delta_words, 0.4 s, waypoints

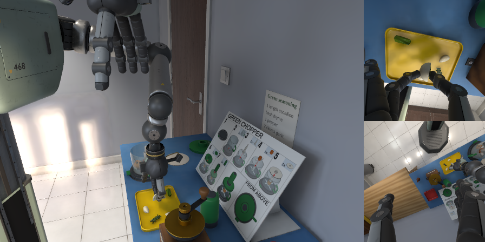R -104 56 393, 0 100 0, 10 0 100, 126, tips 0 -75 145, 23 74 147, 0 74 147, -23 74 147. L -86 509 650, 0 100 -1, 41 -1 -91, 15, tips 0 17 145, 23 -96 135, 0 -15 146, -23 -92 138. Base. Camera 1436, 0 35 94, 100 1 0

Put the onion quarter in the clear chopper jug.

R right 0 L left 8 up 74 away 51 cw 1 close 14t500497499i500500499m500503499r500500500 B500500500
